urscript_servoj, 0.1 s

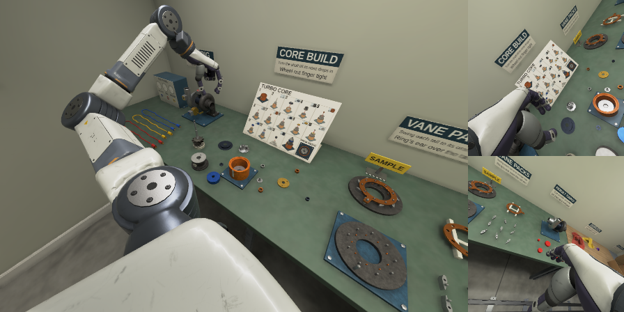R joints -42 72 87 115 90 -98 7, 342 -523 1176, 0 0 -100, 100 0 0, 96, tips 15 -12 123, 21 106 124, 4 106 125, -13 107 122, -28 104 102. L joints 88 106 -56 89 105 -88 -21, 348 625 1199, 0 -1 -100, -99 14 0, 36, tips 15 -21 124, 24 -72 126, 6 -73 125, -10 -40 66, -21 -39 59. Torso joints 709. Base. Head 57 43. Camera 95 69 1425, 40 61 -69, 84 -54 0
servoj([-0.7407, 1.2523, 1.5231, 2.0021, 1.5721, -1.7102, 0.1142]) # right
rq_move(0) # right
set_thumb([0.015, -0.012, 0.123]) # right
set_index([0.021, 0.106, 0.124]) # right
set_middle([0.004, 0.106, 0.125]) # right
set_ring([-0.013, 0.107, 0.122]) # right
set_little([-0.028, 0.104, 0.102]) # right
servoj([1.5344, 1.8467, -0.9749, 1.5475, 1.8291, -1.5331, -0.3627]) # left
rq_move(158) # left
set_thumb([0.015, -0.021, 0.124]) # left
set_index([0.024, -0.072, 0.126]) # left
set_middle([0.006, -0.073, 0.125]) # left
set_ring([-0.010, -0.040, 0.066]) # left
set_little([-0.021, -0.039, 0.059]) # left
set_torso([0.709])
set_base([0.000, 0.000, 0.0000])
set_head([0.9947, 0.7561])

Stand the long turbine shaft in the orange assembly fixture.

servoj([1.5245, 1.8662, -1.0275, 1.3968, 1.8605, -1.5216, -0.5458]) # left
rq_move(159) # left
set_little([-0.021, -0.039, 0.060]) # left
set_base([0.000, 0.000, -0.0004])
set_head([0.9926, 0.7557])
